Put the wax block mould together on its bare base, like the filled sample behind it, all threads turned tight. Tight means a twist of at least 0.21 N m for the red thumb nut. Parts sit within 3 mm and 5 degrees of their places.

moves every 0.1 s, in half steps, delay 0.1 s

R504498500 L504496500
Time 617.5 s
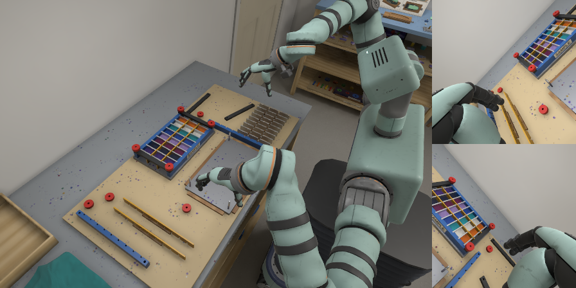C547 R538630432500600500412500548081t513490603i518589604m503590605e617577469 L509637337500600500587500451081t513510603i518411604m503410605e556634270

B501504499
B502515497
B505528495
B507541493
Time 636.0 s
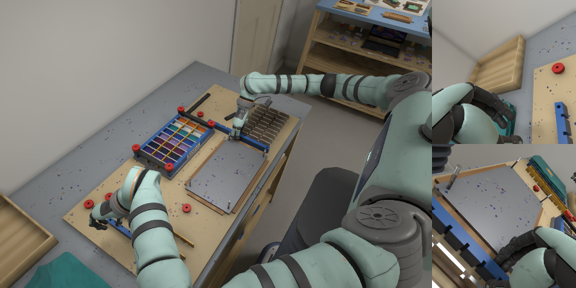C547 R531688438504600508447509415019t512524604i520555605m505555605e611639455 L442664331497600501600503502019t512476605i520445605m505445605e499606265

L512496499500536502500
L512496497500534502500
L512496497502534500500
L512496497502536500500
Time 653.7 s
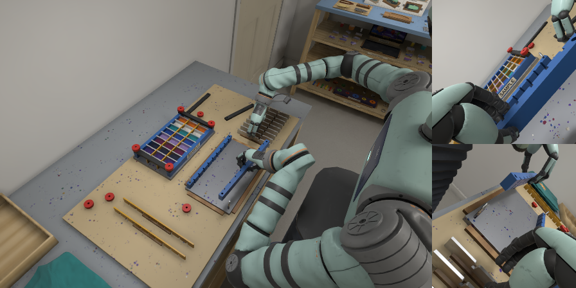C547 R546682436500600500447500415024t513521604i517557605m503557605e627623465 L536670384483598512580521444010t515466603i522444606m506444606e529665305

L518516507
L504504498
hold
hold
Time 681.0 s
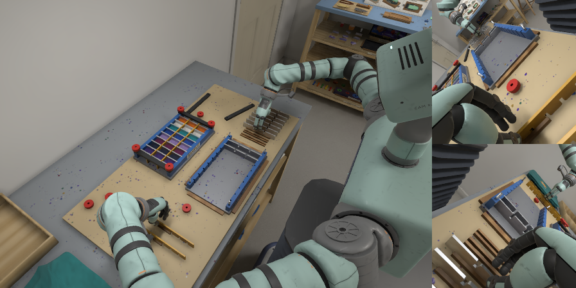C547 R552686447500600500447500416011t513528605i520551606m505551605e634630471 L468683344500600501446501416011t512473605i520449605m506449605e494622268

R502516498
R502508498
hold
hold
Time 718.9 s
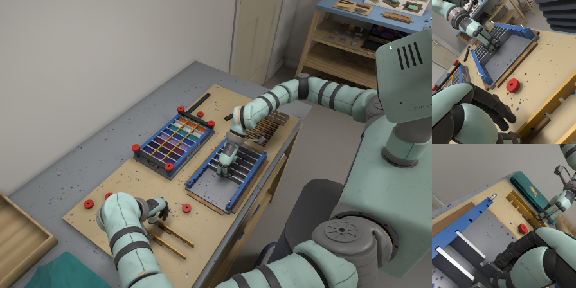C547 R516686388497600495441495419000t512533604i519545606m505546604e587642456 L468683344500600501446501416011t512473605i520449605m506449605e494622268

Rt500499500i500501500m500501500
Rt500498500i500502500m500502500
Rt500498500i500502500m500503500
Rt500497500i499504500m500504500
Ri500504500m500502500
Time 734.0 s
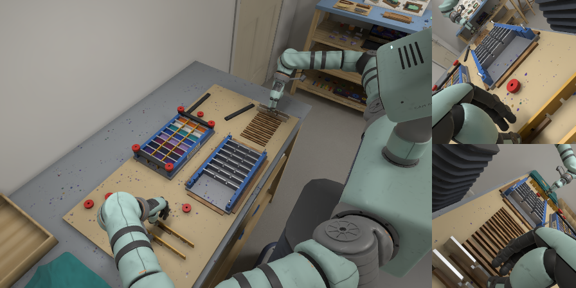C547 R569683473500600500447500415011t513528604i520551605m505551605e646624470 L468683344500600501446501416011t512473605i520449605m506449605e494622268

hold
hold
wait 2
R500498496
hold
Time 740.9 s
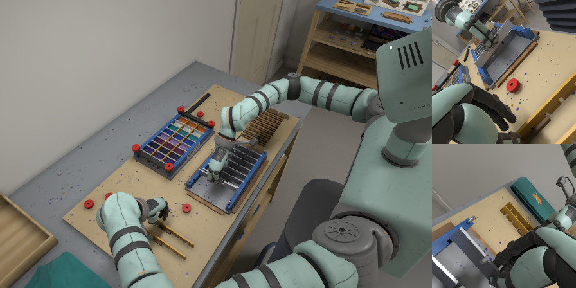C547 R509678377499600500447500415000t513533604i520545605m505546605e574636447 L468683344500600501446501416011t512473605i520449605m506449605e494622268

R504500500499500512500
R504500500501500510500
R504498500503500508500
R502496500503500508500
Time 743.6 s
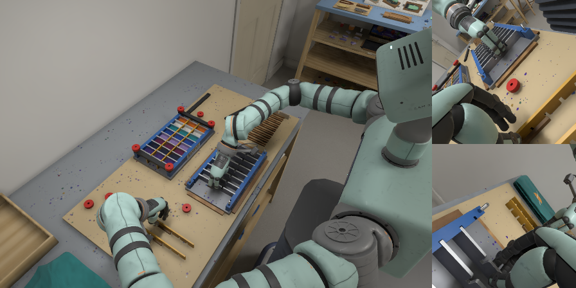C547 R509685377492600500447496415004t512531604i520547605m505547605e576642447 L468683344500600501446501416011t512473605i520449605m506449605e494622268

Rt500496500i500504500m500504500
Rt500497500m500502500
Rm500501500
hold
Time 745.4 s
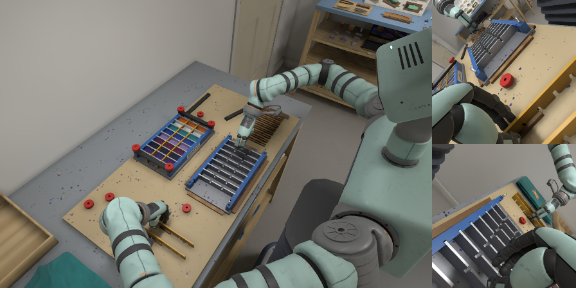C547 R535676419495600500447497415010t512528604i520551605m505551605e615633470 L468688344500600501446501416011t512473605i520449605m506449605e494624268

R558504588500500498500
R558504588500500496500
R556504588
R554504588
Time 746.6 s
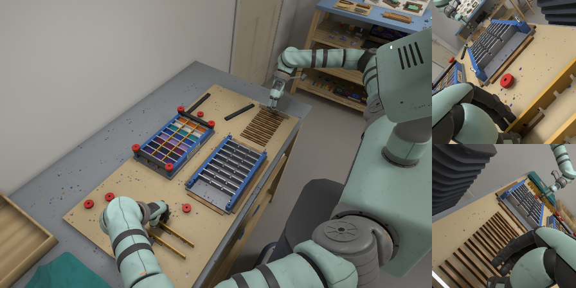C547 R570680475499600500447499415010t512528604i520551605m505551605e647622469 L468688344500600501446501416011t512473605i520449605m506449605e494625269

R513514519
hold
hold
hold
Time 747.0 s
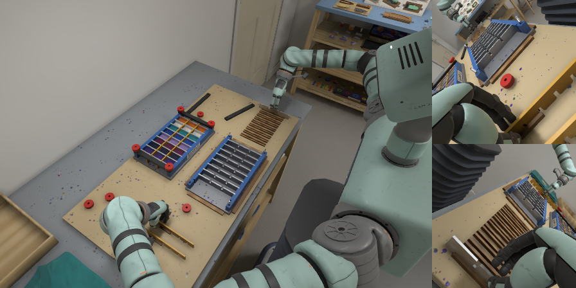C547 R573683479499600499447499415010t512528604i520551605m505551605e647623469 L468688344500600501446501416011t512473605i520449605m506449605e494625269

hold
hold
hold
R500496496 L500498498
hold
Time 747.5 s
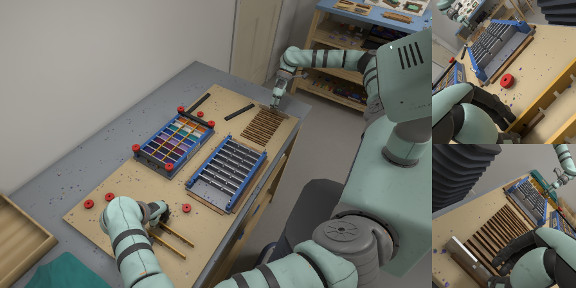C547 R572683478500600500447499415010t512528604i520551605m505551605e647623469 L468688344500600501446501416011t512473605i520449605m506449605e494625269

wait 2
L502496498t500494500i500505500m500504500
hold
Lt500494500i500506500m500504500
Lt500494500i500506500m500505500
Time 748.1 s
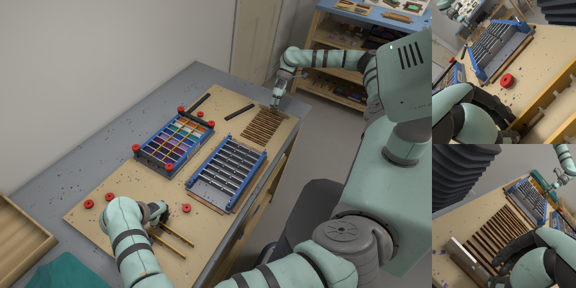C547 R572683478500600500447500415010t512528604i520551605m505551605e647623469 L468688344500600501446501416003t512468605i520453606m506452605e494625269

Lt500499499i499501499
Lt500497499i499503499m500501500
Lt501491497i498505498m499502498
Lt502484494i498508497m499504497
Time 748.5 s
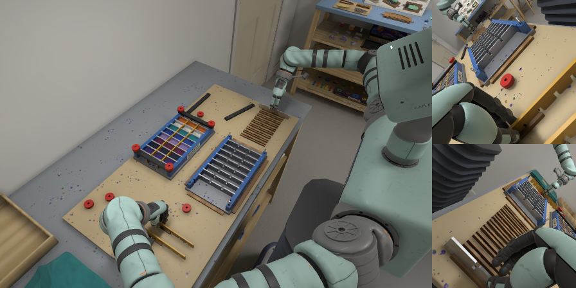C547 R572683478500600500447500415010t512528604i520551605m505551605e647623469 L468688344500600501446501416001t512468605i520455606m505454605e494625269

Lt502482493i498509496m499506496
R502504498
R502514500 Lt502484494
R502520500
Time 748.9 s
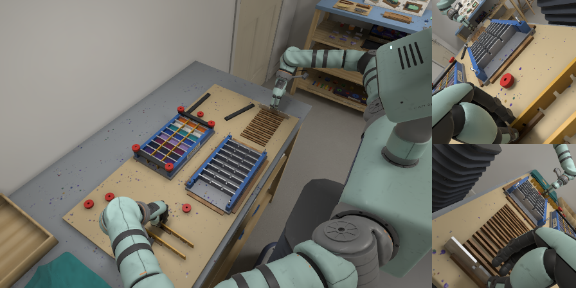C547 R572684478500600500447500415010t512528604i520551605m505551605e647624469 L468688344500600501446501416000t512466605i521455606m505454604e494625269

R500518498
R500512498
hold
hold
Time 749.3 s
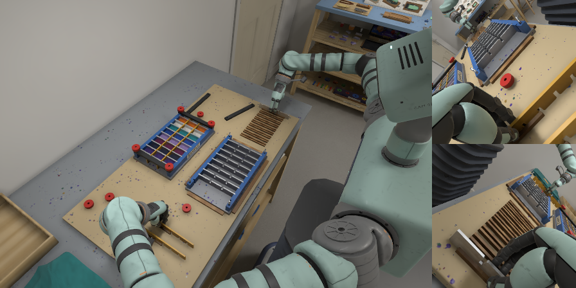C547 R572688478500600500447499415010t512528604i520551605m505551605e646626470 L468688344500600501446501416000t512466605i521455606m505454604e494625269

hold
Rt500505500i500495500m500495500
hold
Rt500505500i499494500m500495500
Rt500505500i499494500m500495500
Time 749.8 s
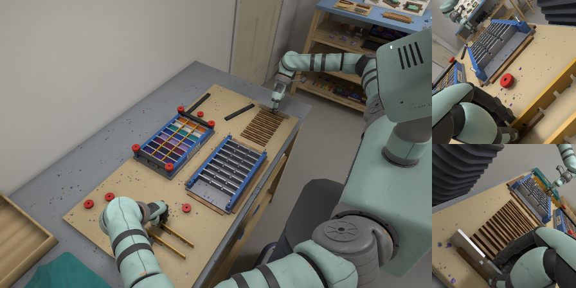C547 R572688478500600500447500415002t512532605i520547606m505547606e646626470 L468688344500600501446501416000t512466605i521455606m505454605e494625269

Rt500502499i499499499m500499499
Rt501507497i499497498m500498498
Rt501511495i499496497m500496497
hold
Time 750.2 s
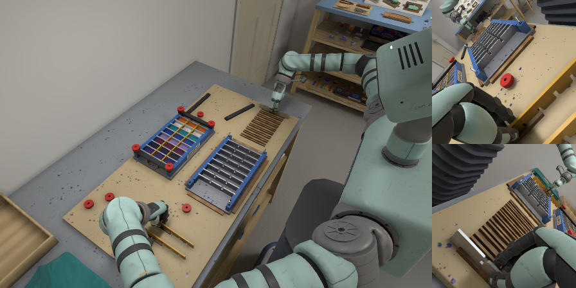C547 R572688478500600500447500415000t512533604i520546605m505546605e646626470 L468688344500600501446501416000t512466605i521455606m505454605e494625269

Ri499495498m500495498
R502492498t501509497
R502484498
R502468496
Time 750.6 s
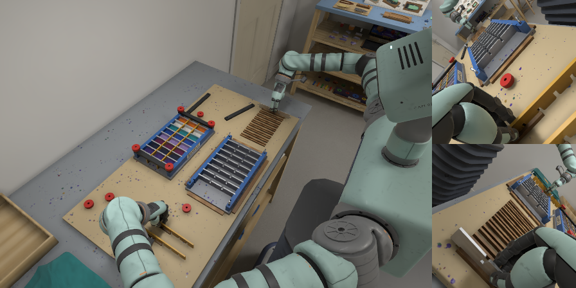C547 R572687478500600500447500415000t513534604i520546605m506546605e646625470 L468688344500600501446501416000t512466605i521455606m505454605e494625269

R498446494
R489432479
R475428458
R463444435
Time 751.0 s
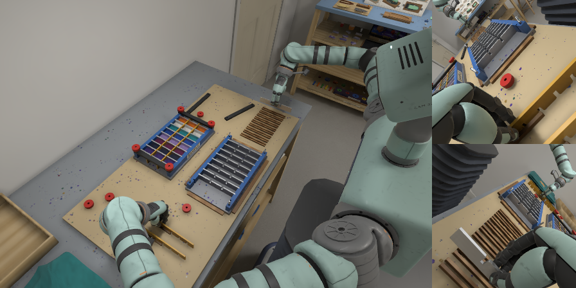C547 R568672472500600500447500415000t513533604i520546605m506546605e647620469 L468688344500600501446501416000t512466605i521455606m505454605e494625269

R454472420e478496504
R450490414500500500500
R448498412 Lt501484494
R448502412
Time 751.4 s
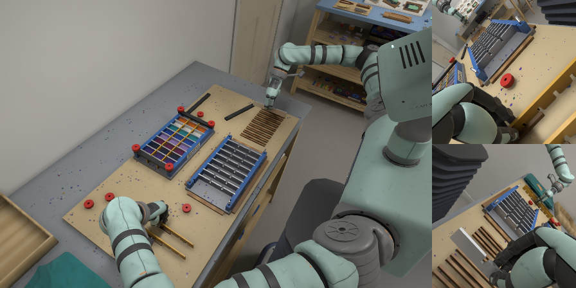C547 R557671453500600501447501415000t513533604i520546605m506546605e640621471 L468688344500600501446501416000t512466605i521455606m505454604e494624269

R448500412
R448500410
R448502410m499494497
R448502412
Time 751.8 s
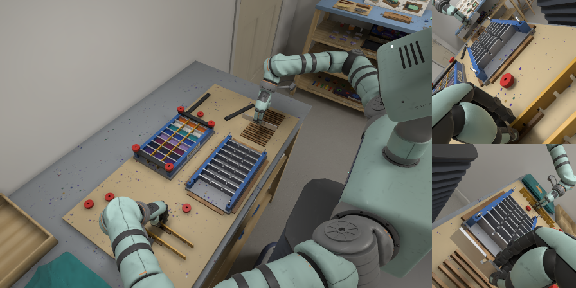C547 R545672434501600501447501415000t513533604i520546605m506546605e627626471 L468688344500600501446501416000t512466605i521455606m505454605e494624269

R448500414
R450500412
R450502412
R448502412
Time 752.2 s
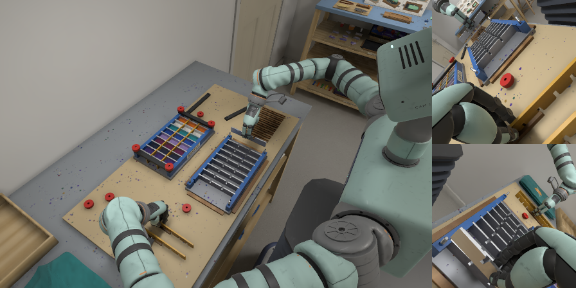C547 R532673415501600500447501415000t512533604i520546605m505546605e610630469 L468688344500600501446501416000t512466605i521455606m505454605e494624269

R448502414
R450500412
R450500412
R448502414
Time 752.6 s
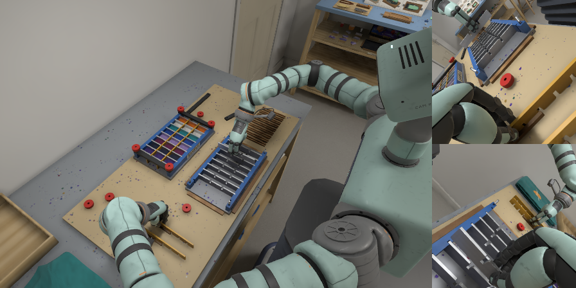C547 R522673398501600500447501415000t512533604i520546605m505546605e591633461 L468688344500600501446501416000t512466605i521455606m505454605e494624269

R448502414
R450502414
R448502414
R455508427
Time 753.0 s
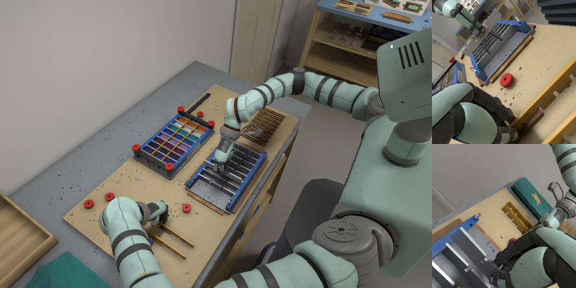C547 R508675376501600500447501415000t513533604i520546605m505546605e574634448 L468688344500600501446501416000t512466605i521454606m505454605e494624269

R470516448
R484516471
R497508492
hold
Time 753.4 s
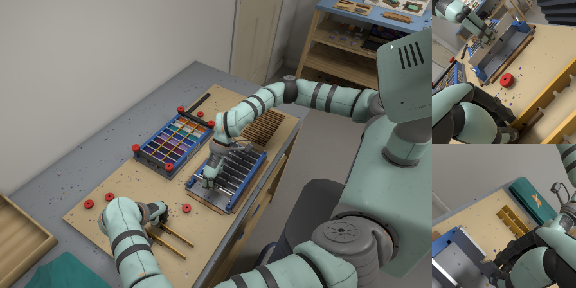C547 R505678371500600500447501415000t513533604i520546605m505545605e569635441 L468688344500600501446501416000t512466605i521454606m505454605e494624269

hold
hold
hold
hold
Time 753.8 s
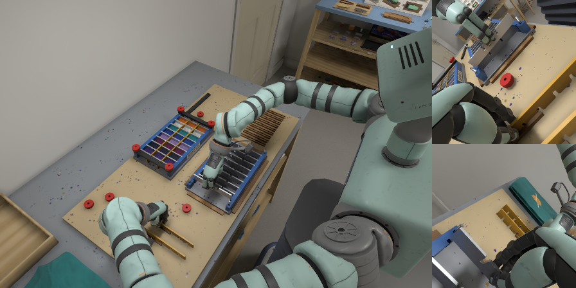C547 R505678371500600500447500415000t513533604i520546605m505545605e569636441 L468688344500600501446501416000t512466605i521454606m505454605e494624269

Ri499496499
R504498502
hold
hold
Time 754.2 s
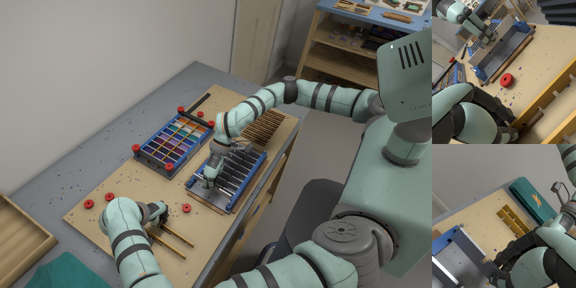C547 R505678371500600500447500415000t513533604i520546605m505545605e569636441 L468688344500600501446501416000t512466605i521454606m505454605e494624269

hold
R502496500496498502500
R502496500494496504500 Lt500485494i497510497m500506498
R504496502494496506500
R504496500496496506500
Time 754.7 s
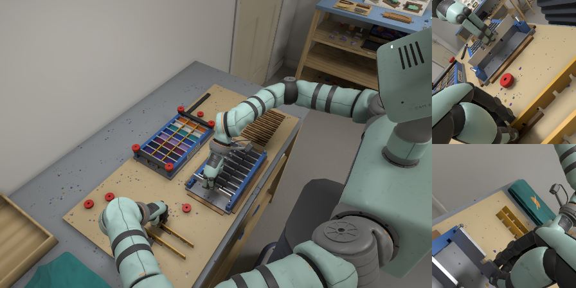C547 R505678371498600497449496414000t513533604i520546605m505545605e570638442 L468688344500600501446501416000t512466605i520454606m505454605e494624269

R502498500498496506500
R502500500502498506500
R502502500
R504504500
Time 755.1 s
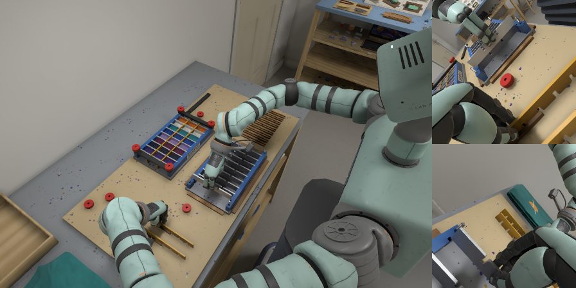C547 R505678371494600497450494413000t513533604i520546605m505545605e571639442 L468688344500600501446501416000t512466605i520454606m505454605e494624269

R506504498
R506502498
R504504500498500498500
R502506500498500496500
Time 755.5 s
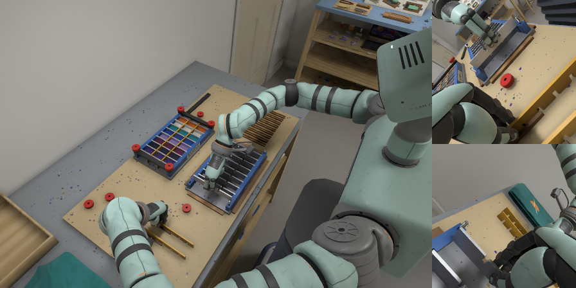C547 R505680371495600496450494413000t513533604i520546605m505545605e571640442 L468688344500600501446501416000t512466605i520454606m505454605e494624269

R502502500498500498500
hold
hold
R502508500
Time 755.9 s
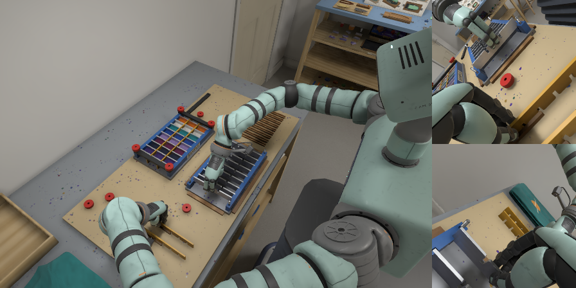C547 R505681371496600495450494413000t513533604i520546605m505545605e571640442 L468688344500600501446501416000t512466605i520454606m505454605e494624269

R502520502498500502500e502512500
R502518502
R502512500
R502506500
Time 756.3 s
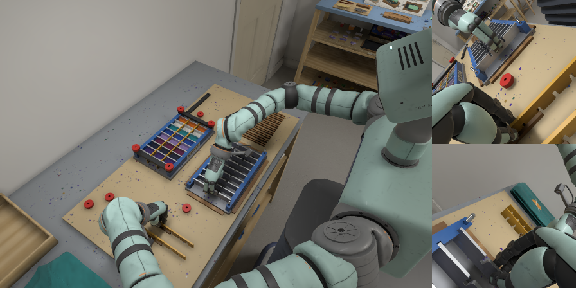C547 R505684371495600494450493414000t513533604i520546605m505545605e572643442 L468688344500600501446501416000t512466605i520454606m505454605e494624268

R504500500
hold
hold
Rt500506498i500497499m499496498
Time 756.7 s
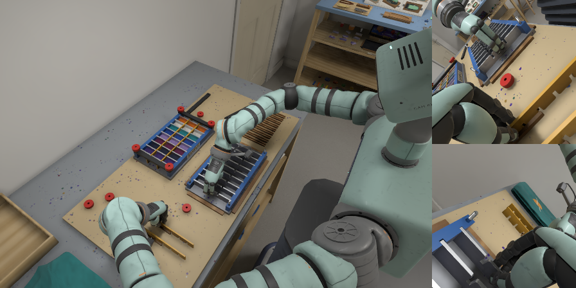C547 R505685371495600494450493414000t513533604i520546605m505545605e572643442 L468688344500600501446501416000t512466605i520454606m505454605e494624268

Rt500502499i500499499m500499499
Rt500499500i500501500m500501500
Rt500499500i500501500m500501500
Rt500498500i500502500m500502500
Rt500498500i500503500m500503500
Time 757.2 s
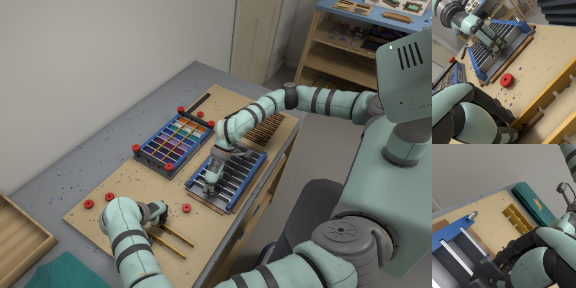C547 R505685371495600494450493414004t512531604i520548605m505548605e572643442 L468688344500600501446501416000t512466605i520454606m505454605e494624268

Rt500498500
Ri500503500m500503500
Rt500498500
Ri500501500
hold
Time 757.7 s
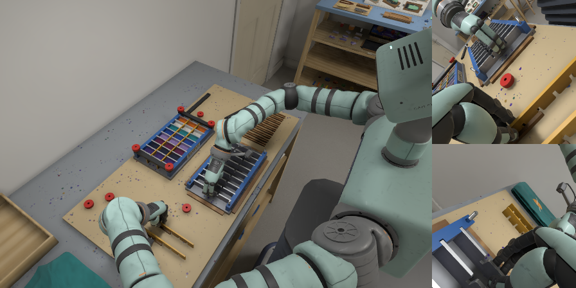C547 R505685371495600494450493414010t512528604i520551605m505551605e572643442 L468688344500600501446501416000t512466605i520454606m505454605e494624268

hold
R501464508500504500500t501496500i500503500m500503500 L502490500
R498434522500510500500t501493500i500506500m500506500 L502478500
R496436550500520498500 L506450504500498502500t501486494i498511495m500507496
R492452578500530498500 L513428511498492502500
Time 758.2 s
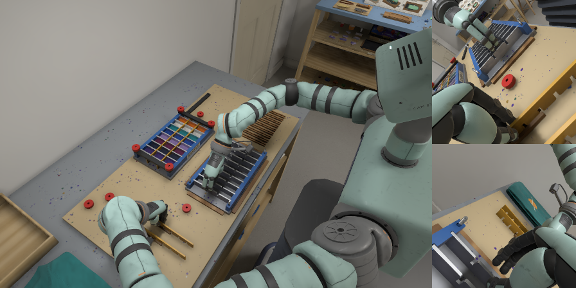C547 R504677374495600495445493417019t513524604i520555605m505555605e573636446 L468685344500600501446501416000t512466605i520455606m505454605e494622268

R492472590500534498500 L526424526498482500500e502458496
R491490594500536498500 L535432539500472500500t503484494i498506497e504460494
R489498595500536498500 L539452543500466502500e504468496
R489498593502536498500 L539472545500464502500
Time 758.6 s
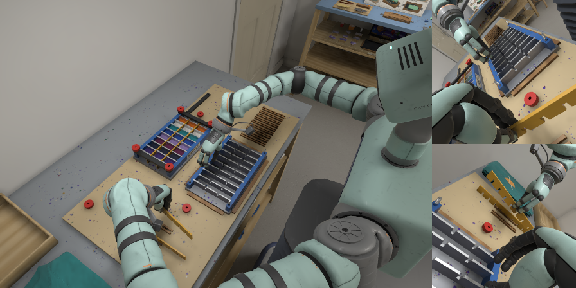C547 R502672394496600496425494434023t513521604i520557605m505557605e582632455 L473670350499600500461499408000t510467604i520457605m506453605e495613266

R489498591502538498500 L539484545502466502500
R489498593500538500500 L541492543502466502500
R489498593500536500500 L541494545500466500500
R489498593502536498500 L543496545500464500500
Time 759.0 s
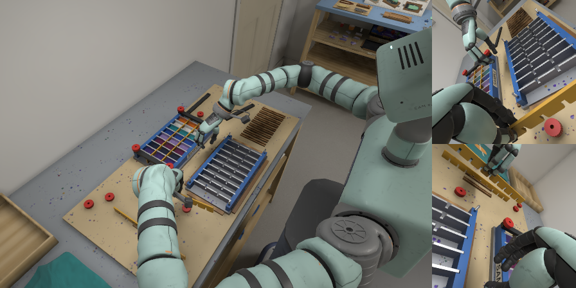C547 R499672415496600497410495458023t513521604i520557605m505557605e588630460 L482668360498600499487499401000t511466604i520457605m506453605e495609268

R489498593502536498500 L541496545500464502500t504484495m498508496
R491496594500536498500 L541496545500466502500
R489496591500538498500 L541498543500464502500
R489498591502538498500 L539498543500464502500
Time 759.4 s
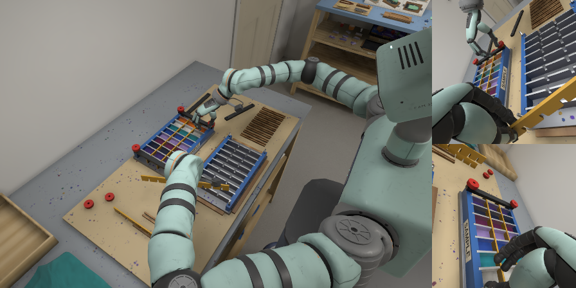C547 R496672439498600498401497488023t513521604i520557605m505557605e592628462 L492668371497600497517498401000t511466605i520456605m505453605e492607277

R489498591502536498500 L539494545502464502500
R489496593502536500500 L541496545502464502500
R489496591502536500500 L541496543500464502500e491492576
R489498591502538498500 L539496543500464502500e494490580
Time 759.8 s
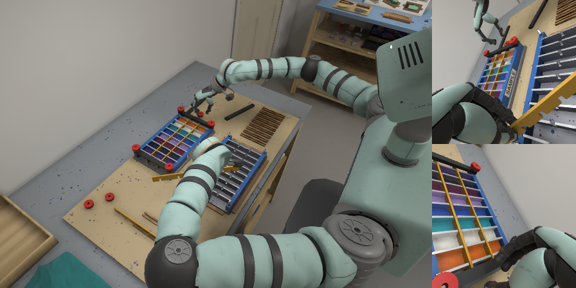C547 R494672458498600499401499513023t513521604i520557605m505557605e591627462 L499668379496600497539498408000t511466605i520456605m505453605e490606291

R487498591502538498500 L539496543500464502500t504484493m500509495e500490586
R488500589502536498500 L541498543500464500500
R488514587502536498500 L541498543500464500500
R490532582502534500500 L541496543500466502500
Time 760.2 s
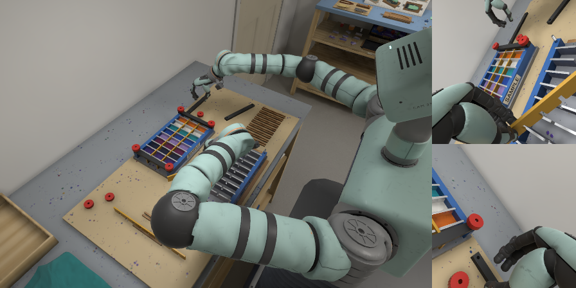C547 R491674481500600499410501544023t513521604i520557605m505557605e585627458 L509668390497600495566498425000t512466605i520456605m506454605e491603311

R494552554502522500500 L539500543500466502500
R498562526502512500500 L537506541500466502500
R499540508 L530522532502472502500
R502510498 L523536520502482502500
